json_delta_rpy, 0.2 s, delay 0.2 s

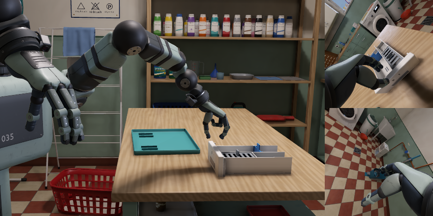R 511 -223 282, 0 0 -100, 100 0 0, 81, tips 13 -10 103, 18 89 104, 3 90 105, -11 90 102. L 441 499 108, -1 0 -100, -81 -59 1, 30, tips 12 -18 104, 20 -60 105, 5 -61 106, -8 -34 56. Base. Camera 936 -590 419, -53 83 -19, 84 54 1

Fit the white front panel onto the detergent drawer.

{"right": {"position": {"x": -0.3, "y": -0.4, "z": 0.0}}, "left": {"position": {"x": -14.6, "y": -16.1, "z": 23.3}}}
